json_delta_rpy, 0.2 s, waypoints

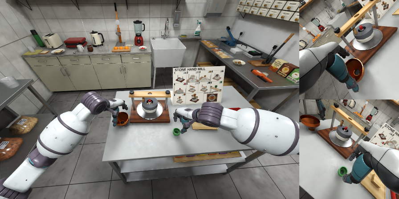R 510 -173 110, -4 6 -100, 95 31 -2, 41, tips 22 16 153, 22 100 155, 9 54 93. L 586 198 105, 0 0 -100, -96 30 0, 119, tips 22 12 152, 34 -127 155, 9 -128 155. Base. Head 1 44. Camera 129 1 689, 72 1 -69, 1 -100 0

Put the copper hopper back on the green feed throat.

{"right": {"position": {"x": -1.5, "y": 2.9, "z": 3.9}, "rotation": {"roll": -3.5, "pitch": -1.6, "yaw": -1.0}, "thumb": {"thumb_x": 0.0, "thumb_y": 0.1, "thumb_z": 0.0}, "index": {"index_x": -0.3, "index_y": 0.5, "index_z": 0.0}, "middle": {"middle_x": 0.0, "middle_y": 0.0, "middle_z": -0.5}}, "left": {"position": {"x": 0.2, "y": -0.1, "z": -0.2}, "thumb": {"thumb_x": 0.3, "thumb_y": -0.5, "thumb_z": 0.0}, "index": {"index_x": 0.2, "index_y": -1.9, "index_z": -0.1}, "middle": {"middle_x": -0.1, "middle_y": -0.2, "middle_z": 0.0}}}
